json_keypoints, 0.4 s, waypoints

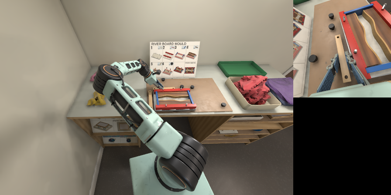R 571 -154 33, -13 -62 -78, -98 20 0, 23. Base. Camera -6 117 670, 62 -15 -77, -24 -97 0
{"arm": {"points": [586.5, -80.0, 126.4, 592.2, -158.3, 33.1, 550.2, -149.6, 33.1]}, "base": [0.0, 0.0, 0.000]}

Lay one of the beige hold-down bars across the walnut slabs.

{"arm": {"points": [554.7, -92.5, 236.4, 568.9, -167.7, 142.6, 536.6, -166.8, 142.5]}, "base": [0.0, 0.1, 0.000]}
